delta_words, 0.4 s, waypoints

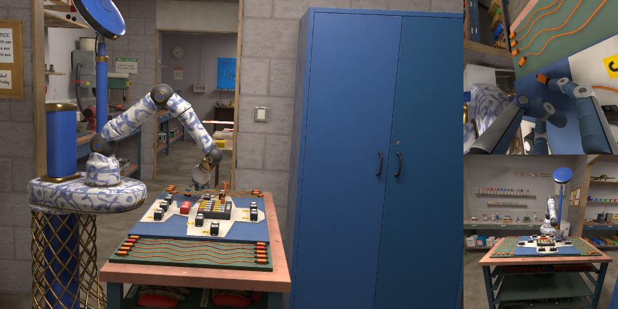R -159 471 2016, -39 69 61, 37 73 -58, 34, tips 0 29 102, 20 12 146, -20 11 147. Base. Camera 555, 1 15 99, 100 -4 0

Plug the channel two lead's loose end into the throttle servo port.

R left 23 down 36 away 31 ccw 18 close 1t500500500i500500500m500500500 B500500500
